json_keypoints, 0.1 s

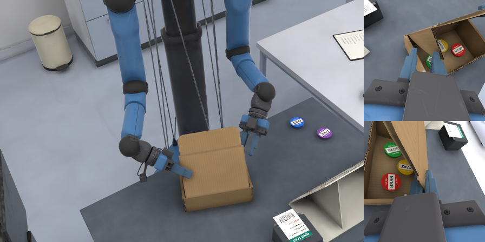R 548 -86 153, 31 80 -51, 82 4 57, 8. L 496 134 156, 67 -47 -57, -58 -81 0, 29. Base. Camera 1591 -120 1412, -72 3 -69, 14 98 -11
{"right": {"points": [510.8, -182.3, 213.7, 536.6, -86.4, 145.0, 559.5, -85.2, 160.8]}, "left": {"points": [415.6, 190.5, 224.8, 482.0, 113.6, 156.4, 510.4, 153.5, 156.6]}, "base": [0.0, 0.0, 0.000]}

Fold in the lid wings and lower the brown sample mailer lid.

{"right": {"points": [493.7, -182.0, 200.6, 531.2, -86.0, 138.3, 546.0, -85.1, 151.7]}, "left": {"points": [408.1, 190.6, 209.1, 474.4, 113.8, 140.6, 502.8, 153.8, 140.8]}, "base": [0.1, 0.0, 0.000]}
